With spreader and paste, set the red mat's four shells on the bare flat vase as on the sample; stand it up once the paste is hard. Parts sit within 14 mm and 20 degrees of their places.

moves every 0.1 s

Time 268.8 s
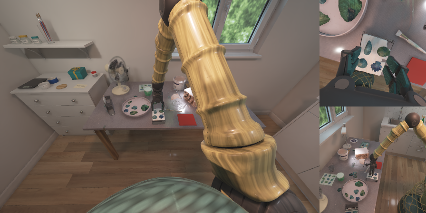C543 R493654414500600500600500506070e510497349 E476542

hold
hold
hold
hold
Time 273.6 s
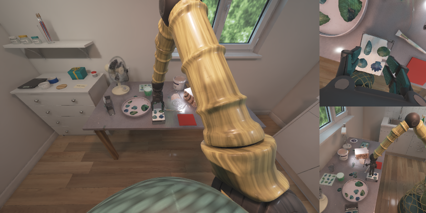C543 R493654414500600500600500506070e510497349 E476542

hold
hold
hold
hold
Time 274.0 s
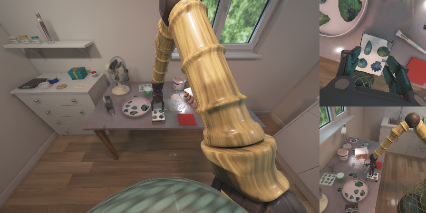C543 R493654414500600500600500506070e510497349 E476542

hold
hold
hold
hold
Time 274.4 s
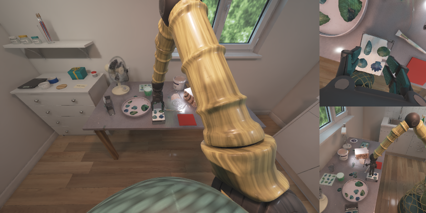C543 R493654414500600500600500506070e510497349 E476542

hold
hold
hold
hold
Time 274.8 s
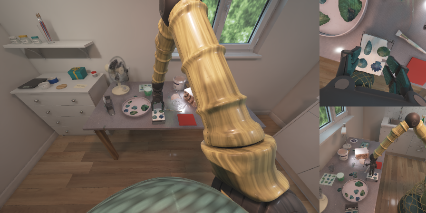C543 R493654414500600500600500506070e510497349 E476542

hold
hold
hold
hold
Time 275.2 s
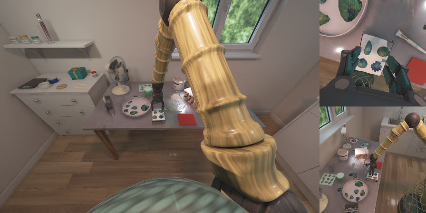C543 R493654414500600500600500506070e510497349 E476542

hold
hold
hold
hold
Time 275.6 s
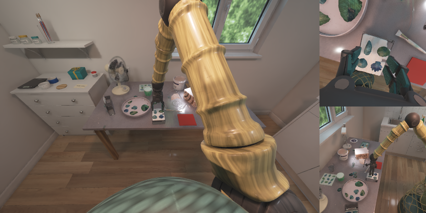C543 R493654414500600500600500506070e510497349 E476542

hold
hold
hold
hold
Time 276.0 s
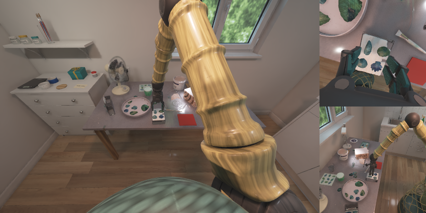C543 R493654414500600500600500506070e510497349 E476542

hold
hold
hold
hold
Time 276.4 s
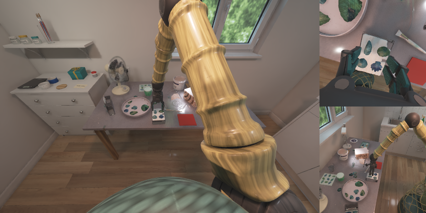C543 R493654414500600500600500506070e510497349 E476542

hold
hold
hold
hold
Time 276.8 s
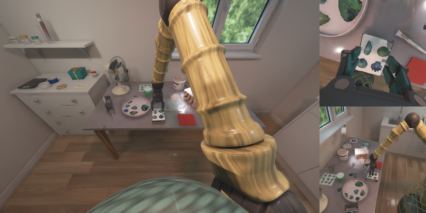C543 R493654414500600500600500506070e510497349 E476542

hold
hold
hold
hold
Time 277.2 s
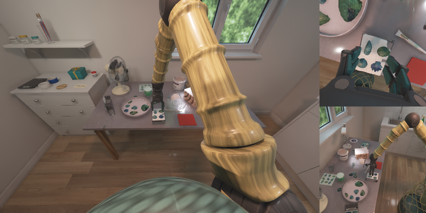C543 R493654414500600500600500506070e510497349 E476542

hold
hold
hold
hold
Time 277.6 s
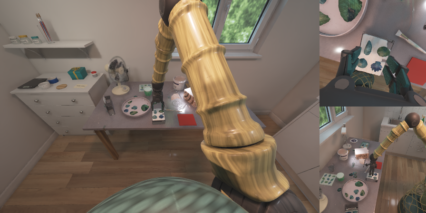C543 R493654414500600500600500506070e510497349 E476542

hold
hold
hold
hold
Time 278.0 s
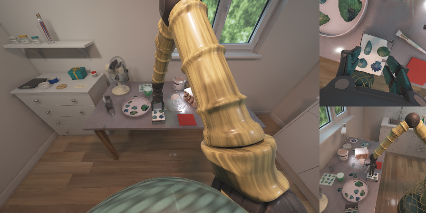C543 R493654414500600500600500506070e510497349 E476542

hold
hold
hold
hold
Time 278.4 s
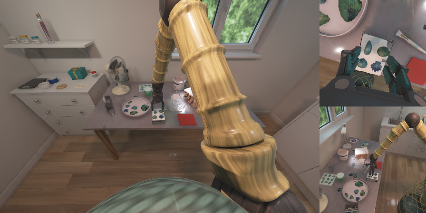C543 R493654414500600500600500506070e510497349 E476542

hold
hold
hold
hold
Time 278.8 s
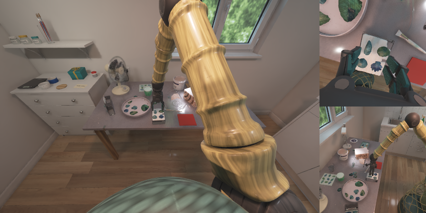C543 R493654414500600500600500506070e510497349 E476542

hold
hold
hold
hold
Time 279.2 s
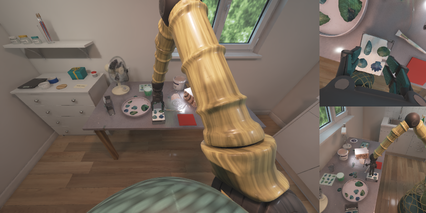C543 R493654414500600500600500506070e510497349 E476542

hold
hold
hold
hold
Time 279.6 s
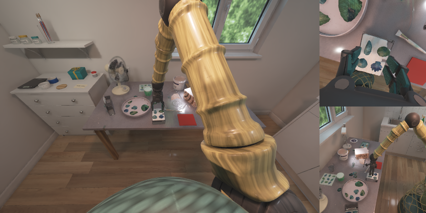C543 R493654414500600500600500506070e510497349 E476542

hold
hold
hold
hold
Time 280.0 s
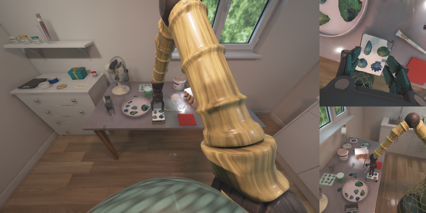C543 R493654414500600500600500506070e510497349 E476542

hold
hold
hold
hold
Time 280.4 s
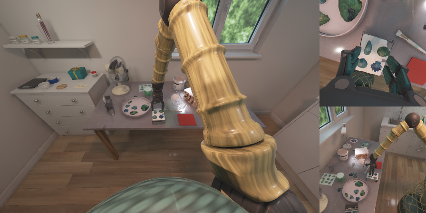C543 R493654414500600500600500506070e510497349 E476542

hold
hold
hold
hold
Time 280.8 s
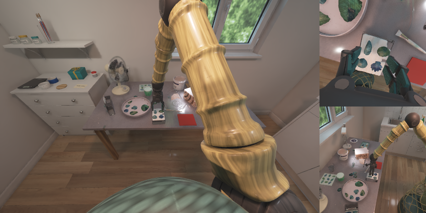C543 R493654414500600500600500506070e510497349 E476542

hold
hold
hold
hold
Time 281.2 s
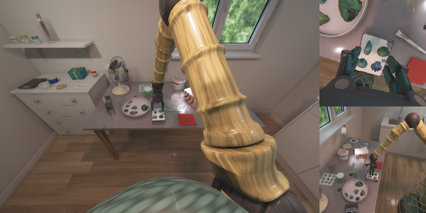C543 R493654414500600500600500506070e510497349 E476542

hold
hold
hold
hold
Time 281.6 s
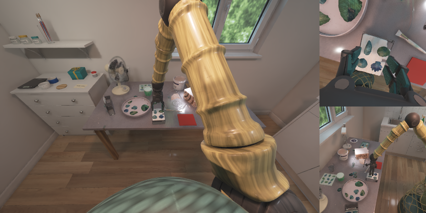C543 R493654414500600500600500506070e510497349 E476542

hold
hold
hold
hold
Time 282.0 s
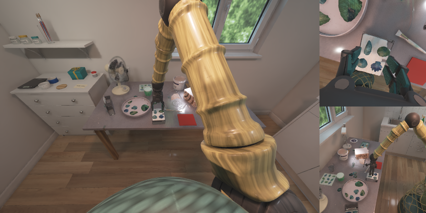C543 R493654414500600500600500506070e510497349 E476542

hold
hold
hold
hold
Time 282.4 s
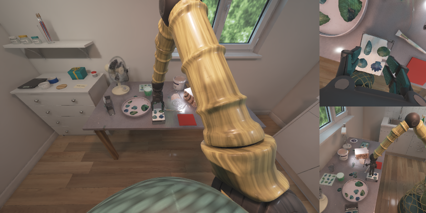C543 R493654414500600500600500506070e510497349 E476542

hold
hold
hold
hold
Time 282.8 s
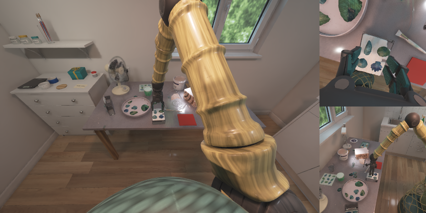C543 R493654414500600500600500506070e510497349 E476542

hold
hold
hold
hold
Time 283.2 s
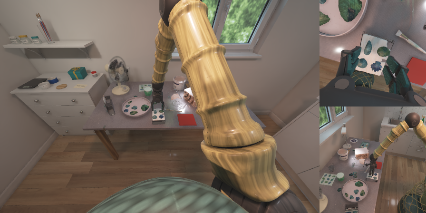C543 R493654414500600500600500506070e510497349 E476542

hold
hold
hold
hold
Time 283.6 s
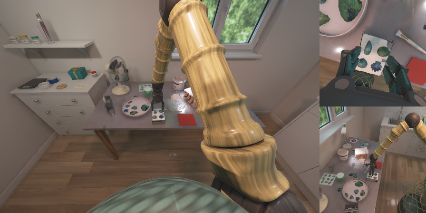C543 R493654414500600500600500506070e510497349 E476542

hold
hold
hold
hold
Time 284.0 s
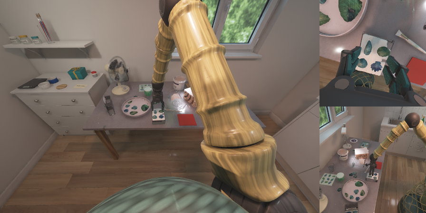C543 R493654414500600500600500506070e510497349 E476542

hold
hold
hold
hold
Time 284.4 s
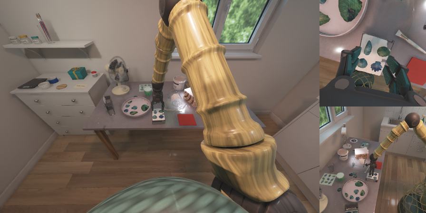C543 R493654414500600500600500506070e510497349 E476542

hold
hold
hold
hold
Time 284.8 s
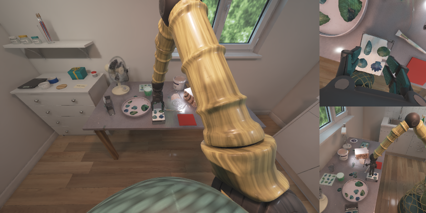C543 R493654414500600500600500506070e510497349 E476542

hold
hold
hold
hold
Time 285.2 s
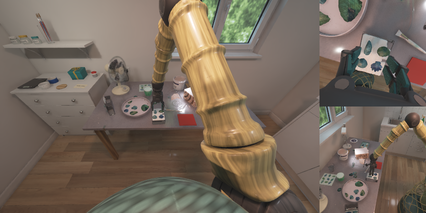C543 R493654414500600500600500506070e510497349 E476542

hold
hold
hold
hold
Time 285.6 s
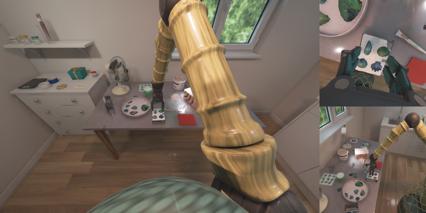C543 R493654414500600500600500506070e510497349 E476542

hold
hold
hold
hold
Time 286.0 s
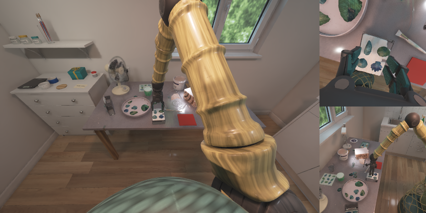C543 R493654414500600500600500506070e510497349 E476542

hold
hold
hold
hold
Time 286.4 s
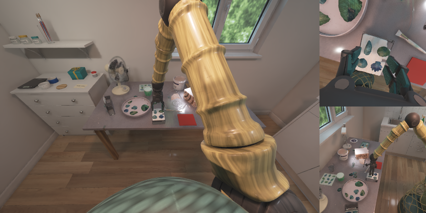C543 R493654414500600500600500506070e510497349 E476542

hold
hold
hold
hold
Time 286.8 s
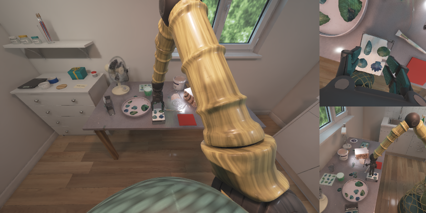C543 R493654414500600500600500506070e510497349 E476542

hold
hold
hold
hold
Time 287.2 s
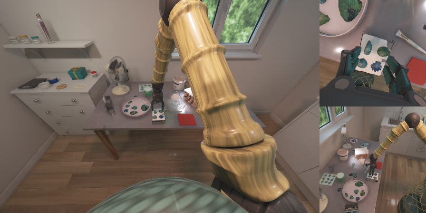C543 R493654414500600500600500506070e510497349 E476542

hold
hold
hold
hold
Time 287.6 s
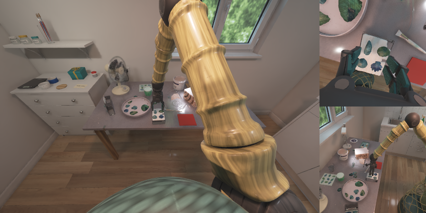C543 R493654414500600500600500506070e510497349 E476542

hold
hold
hold
hold
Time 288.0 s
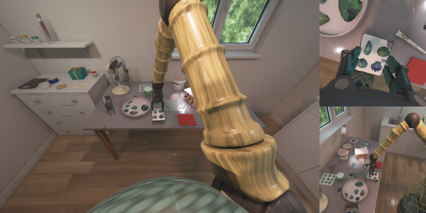C543 R493654414500600500600500506070e510497349 E476542

hold
hold
hold
hold
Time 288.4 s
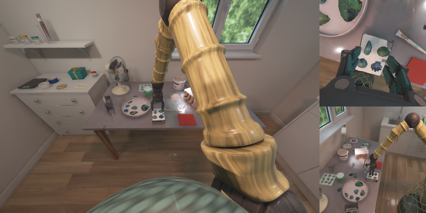C543 R493654414500600500600500506070e510497349 E476542

hold
hold
hold
hold
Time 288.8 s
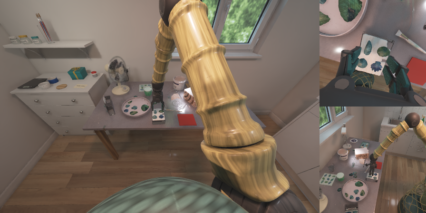C543 R493654414500600500600500506070e510497349 E476542

hold
hold
hold
hold
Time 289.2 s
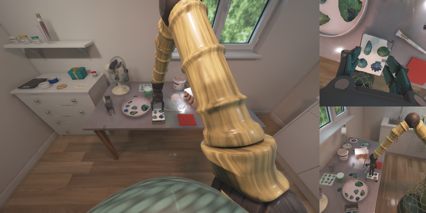C543 R493654414500600500600500506070e510497349 E476542

hold
hold
hold
hold
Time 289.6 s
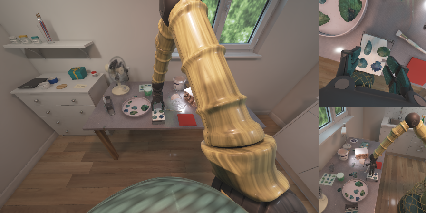C543 R493654414500600500600500506070e510497349 E476542

hold
hold
hold
hold
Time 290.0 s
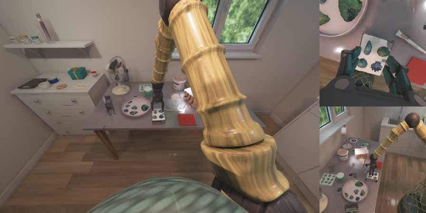C543 R493654414500600500600500506070e510497349 E476542

hold
hold
hold
hold
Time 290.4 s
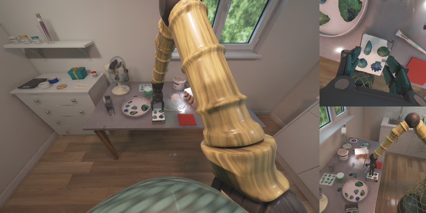C543 R493654414500600500600500506070e510497349 E476542

hold
hold
hold
hold
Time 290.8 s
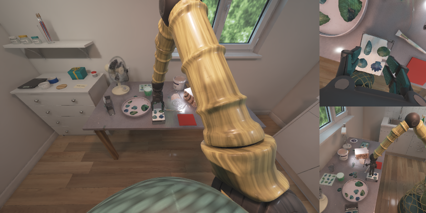C543 R493654414500600500600500506070e510497349 E476542

hold
hold
hold
hold
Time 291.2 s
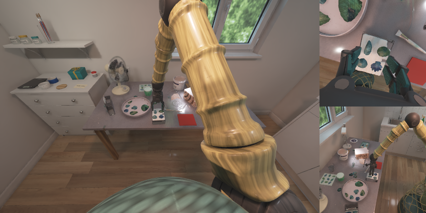C543 R493654414500600500600500506070e510497349 E476542

hold
hold
hold
hold
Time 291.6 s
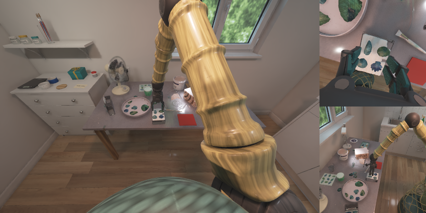C543 R493654414500600500600500506070e510497349 E476542

hold
hold
hold
hold
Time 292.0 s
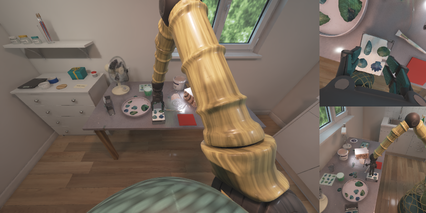C543 R493654414500600500600500506070e510497349 E476542

hold
hold
hold
hold
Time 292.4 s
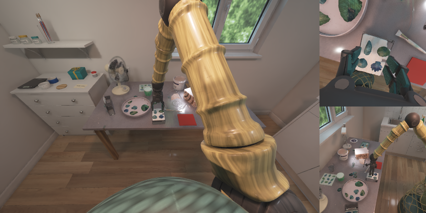C543 R493654414500600500600500506070e510497349 E476542

hold
hold
hold
hold
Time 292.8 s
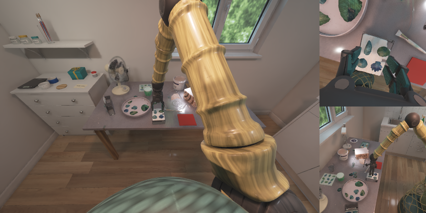C543 R493654414500600500600500506070e510497349 E476542

hold
hold
hold
hold
